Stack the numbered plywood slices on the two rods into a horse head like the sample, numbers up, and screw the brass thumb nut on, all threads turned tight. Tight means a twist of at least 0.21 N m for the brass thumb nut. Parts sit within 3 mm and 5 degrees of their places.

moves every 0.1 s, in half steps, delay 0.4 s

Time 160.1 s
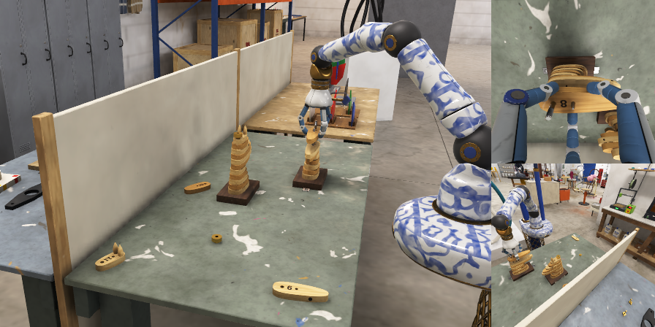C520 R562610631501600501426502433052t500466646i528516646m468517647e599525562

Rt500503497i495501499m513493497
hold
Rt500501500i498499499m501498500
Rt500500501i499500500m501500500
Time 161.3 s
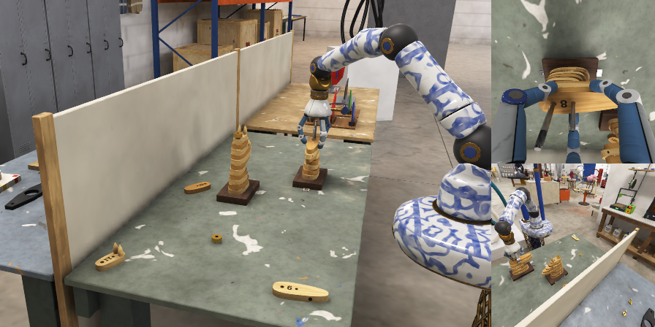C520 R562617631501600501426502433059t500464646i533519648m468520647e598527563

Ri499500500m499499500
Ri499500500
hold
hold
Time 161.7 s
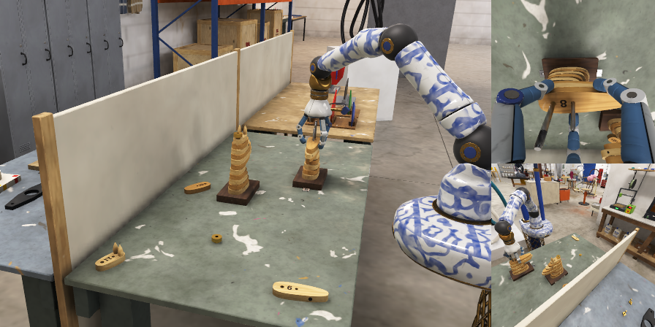C520 R562617631501600501426502433068t500458646i537521647m464521647e598527563

R498482478
R493468453
R489470423
R485482403498498502500
R482494397499496506500
R482500397501492510500
R485504399502490516500
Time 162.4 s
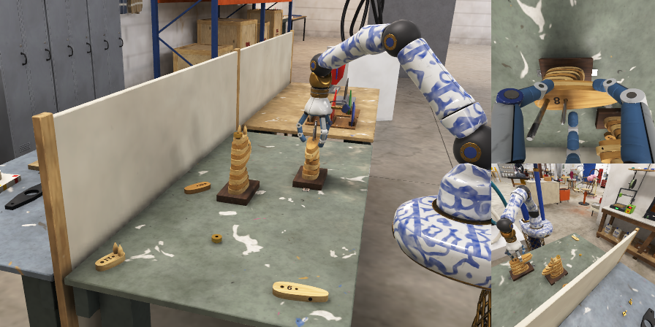C520 R561613626501600501426502433068t500458646i537521647m464521647e599523559

R485508401502490520500
R485512401500488522500
R483514401498486522500
R483514403496484521500
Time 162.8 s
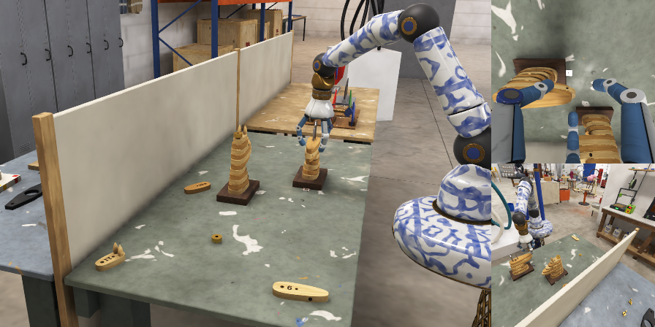C520 R558611607497600502427499431068t500458646i537521647m464521647e605513545

R483514403494484519500
R481516404490484515500
R479518404485482512500
R477518404485480510500
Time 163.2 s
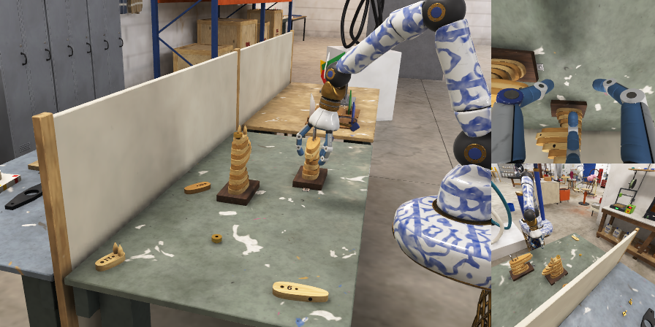C520 R553614582480598502436489424068t500458646i537521647m464521647e615506535

R477518402485480508500
R479518402483480508500
R477518402483482508500
R477518402483482508500e474508503
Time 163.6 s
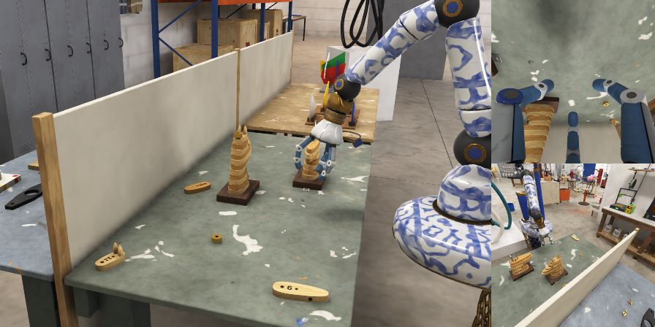C520 R549618560469595493448477418068t500458646i537521647m464521647e618504531

R477518400483480506500
R477520402484482502500
R477520402484484498500
R477518400485484492500
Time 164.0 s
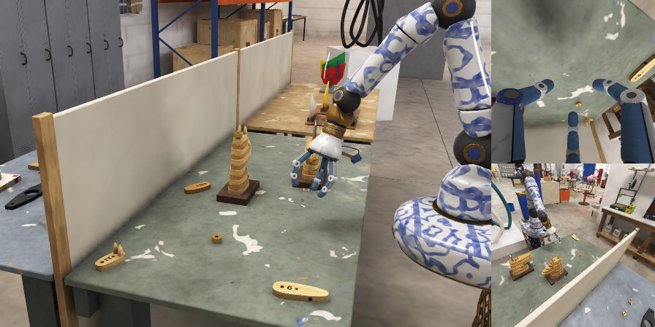C520 R544622538465591478462465414068t500458646i537521647m464521647e616504531

R477516400487484489500
R479518400490486487500
R479520402492488485500
R481522402494490487500
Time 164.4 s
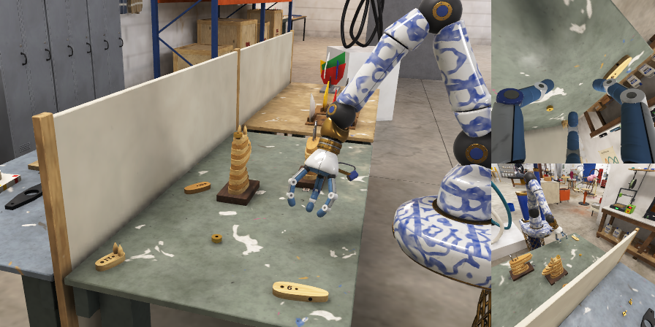C520 R539626516468588464474455415068t500458646i537521647m464521647e608507532

R481524405495492491500
R485526423495494494500
R490526447498496498500e469522477
R495516472
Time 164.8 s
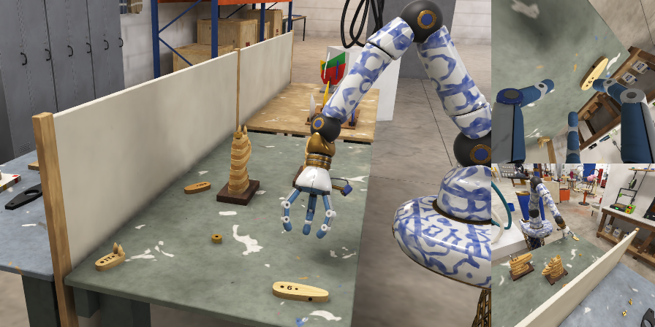C520 R535631493482587454478451416068t500458646i537521647m464521647e596513528

hold
R500498500
hold
Rt500511500i510506500m489506500
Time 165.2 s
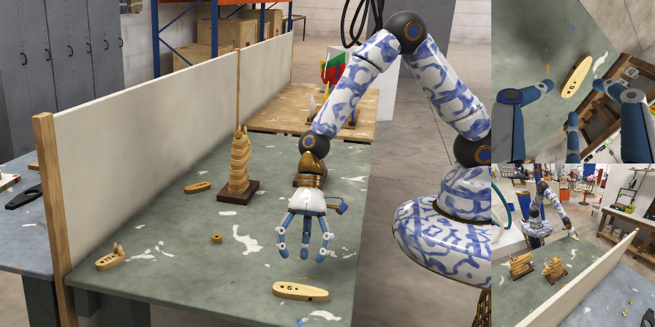C520 R532636477489587452479450416068t500458646i537521647m464521647e587519521

Rt500508504i516509500m484509500
Rt500517499i516509500m484509500
Rt500525491i515508499m486509499
Rt500527488i512507499m489507499
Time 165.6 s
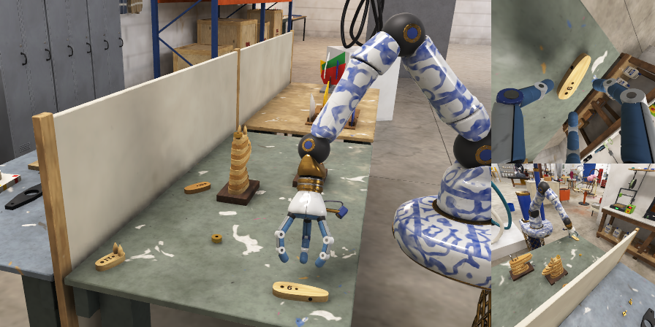C520 R531637475489587452480450416068t500458646i537521647m464521647e586519521

Rt500525485i510506499m491506499
Rt500520486i508505499m492504499
Rt500517487i507504499m494503499
Rt500515489i506503499m494503499
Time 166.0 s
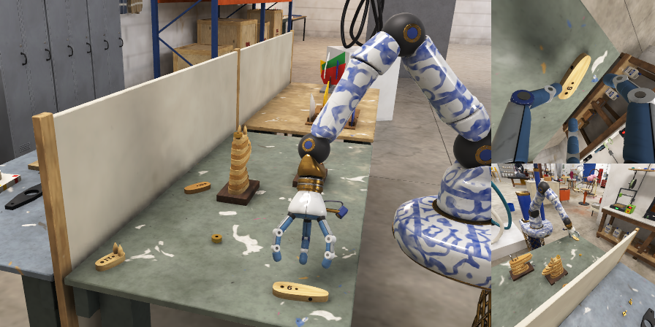C520 R531637475489587451480450416081t500477646i553531647m447530647e586519521

Rt500513491i506503499m495503500
Rt500512491i505503499m496503500
Rt500511490i505503499m496503500
Rt500511489i505503499m495503499
